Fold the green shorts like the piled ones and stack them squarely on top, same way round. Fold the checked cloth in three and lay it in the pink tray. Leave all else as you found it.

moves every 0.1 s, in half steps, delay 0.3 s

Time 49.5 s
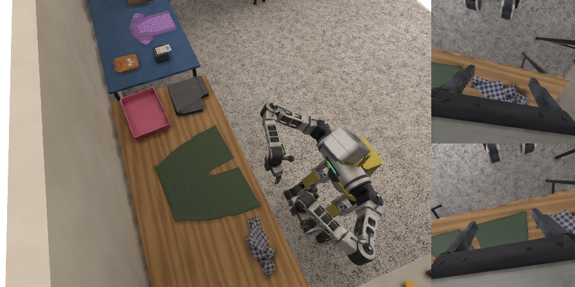C558 R555855417500600500535500406110e555812488 L579857359500600500535500406110e629814308

hold
R490492524501506502500
R476476563500512506500
R468466588498518509500
R466466594498520509500
R465466592500520508500
R463466593501518510500e535504567
R463466593501520510500e540498564
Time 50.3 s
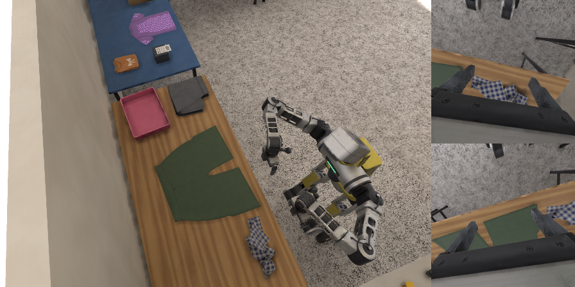C558 R550850430495600499526500403110e558813498 L579857359500600500535500406110e629814308

R465466592500520508500e546494562
R465464592500520508500e541500553
R466464594503520510500e535510544
R463466593503520510500e534510540
R463466593501518510500e535504536
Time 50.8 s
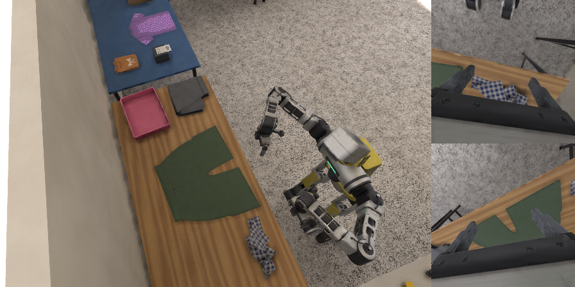C558 R540841455487599500508501400110e568813517 L579857359500600500535500406110e629814308

R465466592501518510500e532508533
R466466594500520508500e530504527
R463466593500520508500e531496523
R465464592501520510500e530492519
R465464592501520510500e525492514
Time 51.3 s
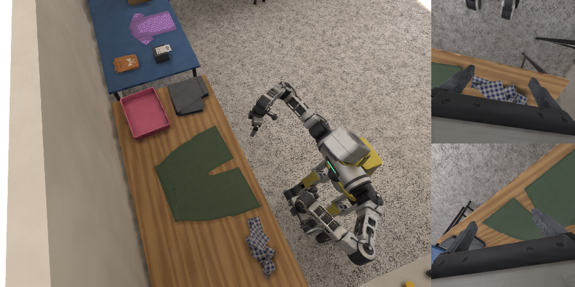C558 R531831481478598504490501401110e578816528 L579857359500600500535500406110e629814308

R463464593501520510500e519490509
R463466593501520510500
R464464595501520510500
R464464595501520510500
R463464593501520510500
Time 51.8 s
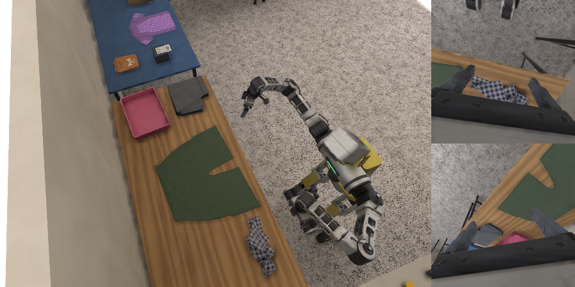C558 R521822506472596507472499404110e585814532 L579857359500600500535500406110e629814308

R463464593501520510500
R463462593503520512500
R465464591503518512500
R464464587501518510500
R471472570500516508500
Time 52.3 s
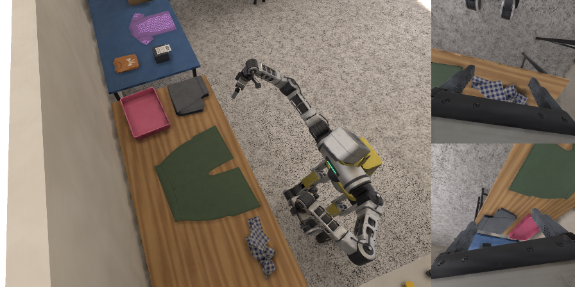C558 R512813532466593512455495411110e584811531 L579857359500600500535500406110e629814308

R484484533
R494494508503502503500
hold
hold
R499518465501494498460 L482506519500496500460
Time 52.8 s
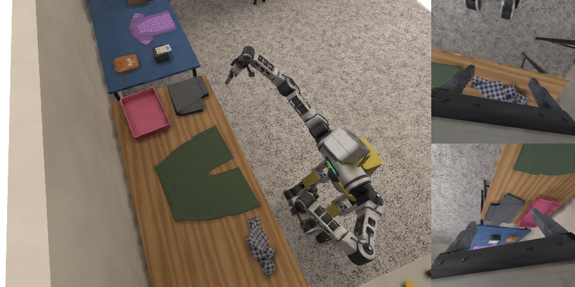C558 R506806548462591517445492417110e580802522 L579857359500600500535500406110e629814308

R500538432500488494460e515530531 L466512536500490500460
R501550421500486492460 L458514545500488500460
R505550418498486492487 L460512542500488500487
R504548416497486490500 L460512542500488500500
R503548418499486490500 L458514545500488500500
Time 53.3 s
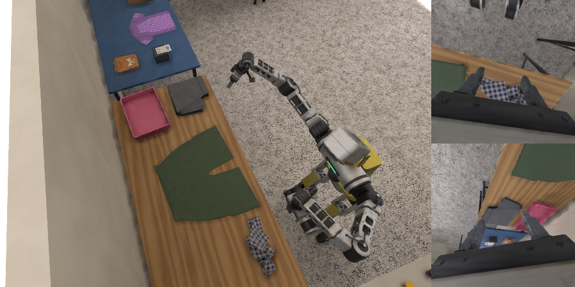C558 R506812539463592516449494414070e582806526 L575858364500600500540500408064e624813310

R503548418500484492500 L460514544501488502500
R505548418498484492500 L460514544501488502500
R505548418497486490500 L460512544500488500500
R503548418497486490500 L460514542500488500500e465496547
R503548420498484492500 L460514542501488502500
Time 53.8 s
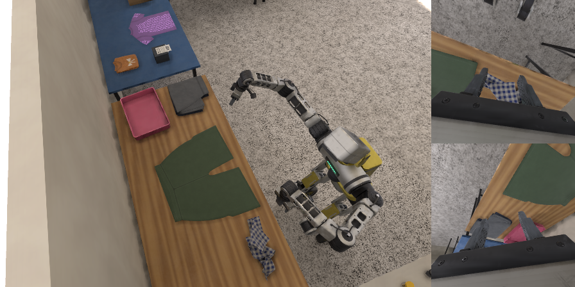C558 R507824518468594511461498408061e582812529 L564862376500600500550500413060e612813321

R505546420498484492500e486494487 L460512544501488502500
R503546420500486492500 L460512544500488500500
R503546420500486492500 L460512542500490500500
R503548420498486492500 L460514542501488502500
R503546420498486492500 L458514545501488502500
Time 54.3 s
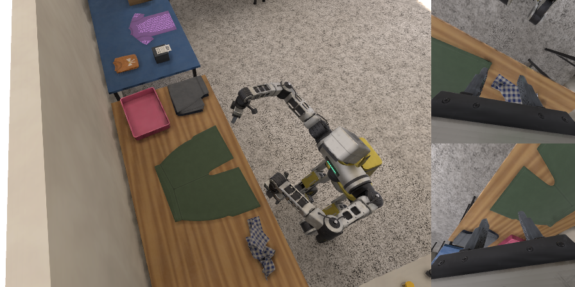C558 R508837496475596507473500404061e578814527 L553865388500600500559500419060e602813333

R503546420498486492500 L458512545500488500500
R505544426498486492500 L464512541500490500500
R504528453 L478508525501494502500
R502508483499496498500
hold
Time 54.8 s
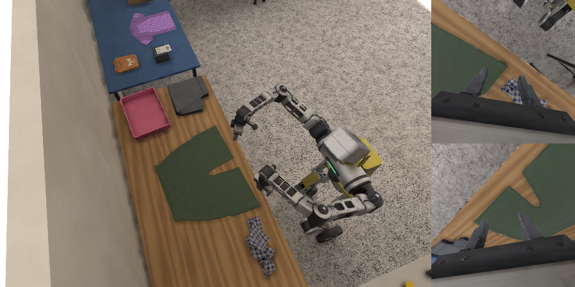C558 R508850474481598503486501401061e572813521 L542869399501600500568499426060e595816348

R499500502500500500500 L500500500500500500500
hold
R500500500
hold
B500500496
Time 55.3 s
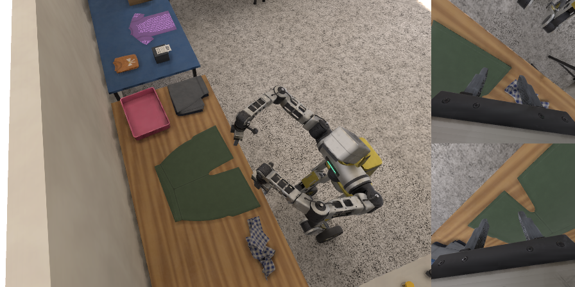C558 R509852470483598502489501401061e569813518 L540869401500600500569500428060e593817352

B501500490
B501500482
B502500474
R501500504 B502500467
L499500502 B502500460
B503500454
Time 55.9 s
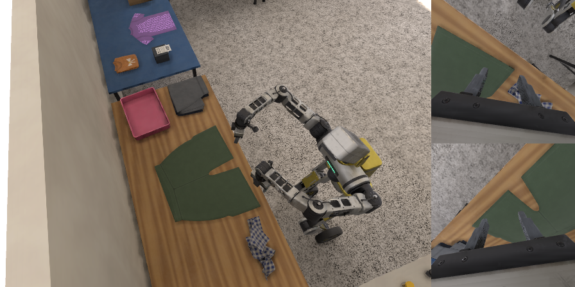C558 R510852476483598503485501401061e572813520 L539870406500600500566500425060e591817354

B503500448
B504500442
R501500502 B504500436
L501500502 B504499431
B504499427
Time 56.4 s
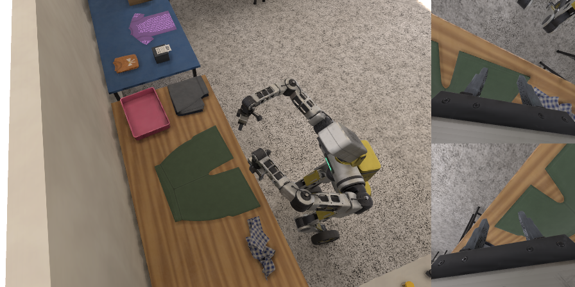C558 R519852499484598506469501405061e586813532 L536870425500600500553500415060e579817365

B505500424
B505500421
B505500419
B505499417
B505499415
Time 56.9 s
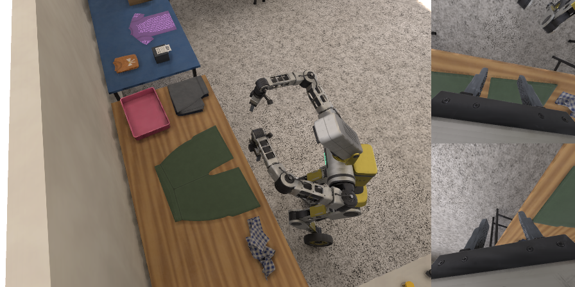C558 R542852533486598510445500417061e614813546 L538870457500600500528500404060e564817386

B505500415
R502500499 B505500416
B505500417
B505499418
B505500421
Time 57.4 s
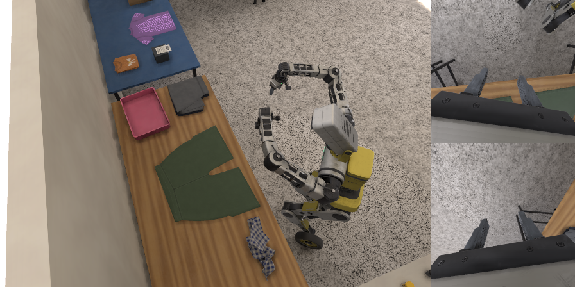C558 R578852562489598514422500438061e650813552 L551870491500600500497500400060e554817416

B505500424
B505500428
B504499432
B504499437
B503500442
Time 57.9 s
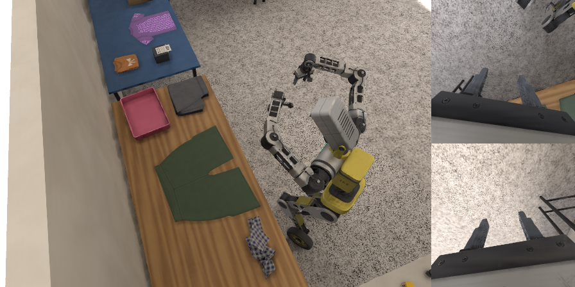C558 R619852578494598517407500464061e686813547 L572870518500600500468500405060e553817446

R498500501 B503500448
B503500454
R498500501 B503500461
L498500499 B502500468
B501500475
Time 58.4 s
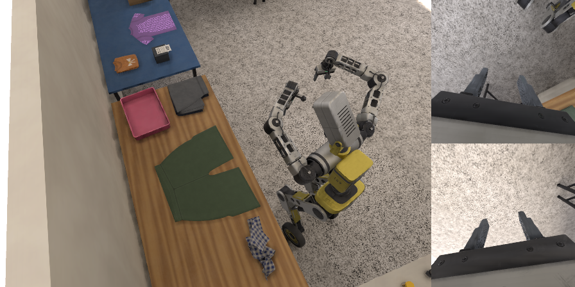C558 R651852582498598517401500485061e711813536 L592869534500600500448500415060e558817469

B501500482
R498500501 L498500501 B501500490
L498500501 B502500496
B508500500
B519500501
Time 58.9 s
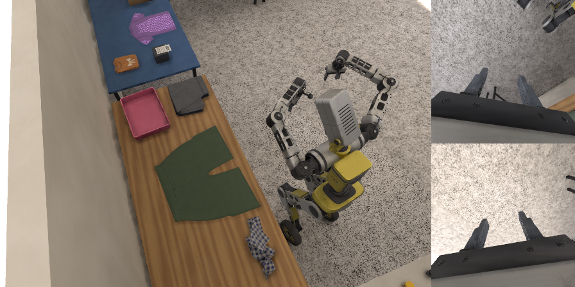C558 R665852581500598518400500495061e722813529 L602869539500600500439500420060e562817479

B532500500
B542500500
B551500500
B558500500
B563500500
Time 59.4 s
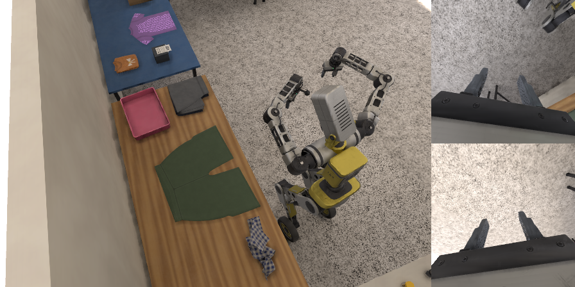C558 R661852590500598518400500495061e718813536 L597869548500600500439500421060e559817486

B566500501
B566500501
B565500501
B562500500
B557500500
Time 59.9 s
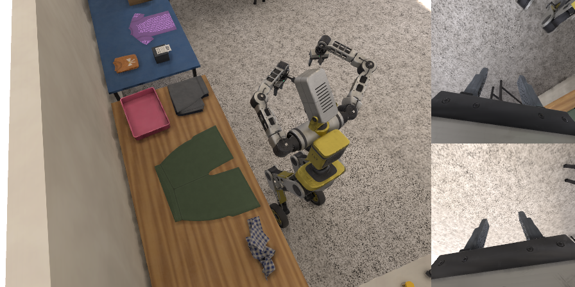C558 R644852618500598518400501495061e703813563 L581869576500600500440500420060e543817513

B549500500
B540500501
B530500501
B519500500
B508500500
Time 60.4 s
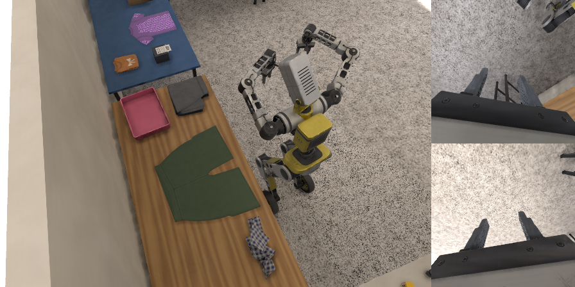C558 R629852645500598517400501495061e686813591 L565870603500600500440500420060e527817540

B501500504
B500500513
B502500523
R496500501 B505500532
L498500499 B506500540
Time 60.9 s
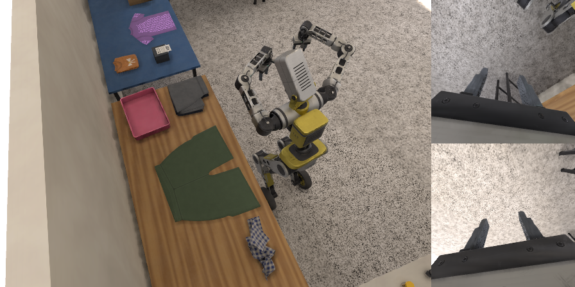C558 R624852651499598517400501494061e681813599 L561869608500600500440500420060e522817548

L498500499 B506500547
R498500501 B506501555
B507501562
R498500499 B508501568
B509500573
